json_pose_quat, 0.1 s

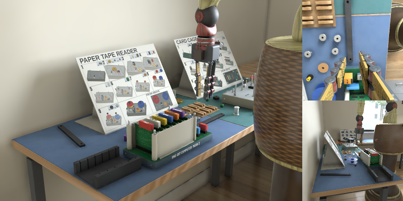R 418 -10 139, 0 1 -100, -100 9 0, 30. Base. Camera -224 1118 538, 59 -74 -32, -79 -62 -1
{"arm": {"position": [0.418, -0.010, 0.139], "rotation": [0.003, -0.676, 0.737, 0.005], "gripper": 0.030}, "base": [0.000, 0.000, 0.000]}

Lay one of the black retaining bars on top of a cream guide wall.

{"arm": {"position": [0.421, -0.064, 0.126], "rotation": [0.001, -0.675, 0.738, 0.001]}}
